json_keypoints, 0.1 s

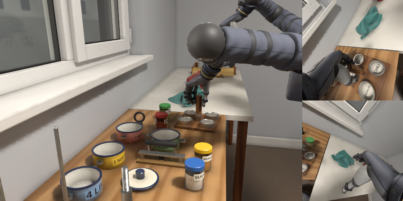R 431 -89 332, 0 0 -100, 100 0 0, 96, tips 15 -12 123, 21 106 124, 4 106 125, -13 107 122, -28 104 102. L 438 164 98, 0 0 -100, -95 33 0, 37, tips 15 -21 125, 21 -73 126, 4 -73 125, -13 -73 122, -28 -75 110. Camera -39 1083 413, 60 -75 -28, -78 -62 -3
{"right": {"points": [431.0, -88.8, 451.9, 373.0, -88.8, 331.9, 489.0, -88.8, 331.9], "thumb": [15.0, -12.0, 123.1], "index": [21.1, 105.6, 124.2], "middle": [3.9, 106.3, 125.3], "ring": [-12.5, 106.7, 121.6], "little": [-28.2, 104.3, 102.2]}, "left": {"points": [438.2, 163.9, 218.5, 410.9, 173.8, 98.6, 464.9, 155.1, 98.3], "thumb": [15.1, -20.8, 124.5], "index": [20.8, -73.2, 125.8], "middle": [3.5, -72.8, 125.5], "ring": [-12.8, -73.4, 121.8], "little": [-28.1, -75.0, 109.6]}}

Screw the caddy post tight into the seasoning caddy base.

{"right": {"points": [431.2, -88.8, 451.8, 373.2, -88.8, 331.8, 489.2, -88.8, 331.8]}, "left": {"points": [438.6, 164.1, 218.3, 409.4, 161.3, 98.4, 466.6, 167.7, 98.2], "thumb": [15.5, -20.6, 123.7], "index": [20.8, -73.7, 125.1], "middle": [3.6, -73.5, 124.8], "ring": [-12.8, -73.5, 121.8], "little": [-27.8, -74.6, 109.5]}}
